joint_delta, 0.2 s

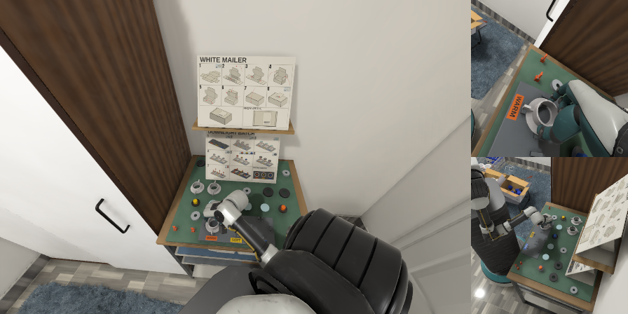R joints -11 10 116 27 -71 -27, 369 -216 44, 0 0 -100, 86 51 0, 31, tips 16 15 124, 16 77 126, 6 45 63, -10 43 56, -22 41 51. Torso joints 444. Base. Head -43 42. Camera 51 -60 754, 54 -51 -67, -68 -73 0

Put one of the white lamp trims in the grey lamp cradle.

R500500499500501500505t500496500i500504500m500500500r500500500l501499500 B500500500
